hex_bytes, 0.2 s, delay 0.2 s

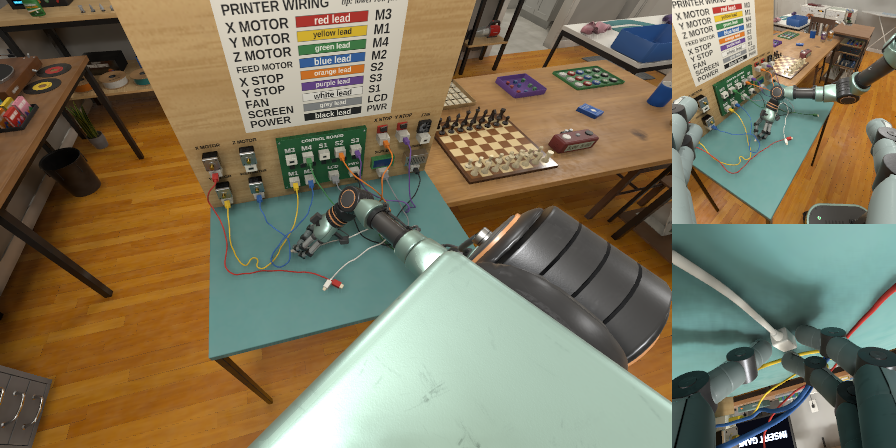R -105 726 491, -67 73 -10, -7 -19 -98, 12, tips 0 -18 145, 12 17 147, -12 5 146. L -351 192 113, 70 29 65, 68 0 -73, 126, tips 0 75 145, 12 -74 147, -12 -74 147. Base. Camera 746, 0 78 62, 100 0 0

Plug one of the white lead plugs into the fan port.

800800800800800800FA880081A8008007E6803800800800800800800800800800000800800800800800800800800800800800800
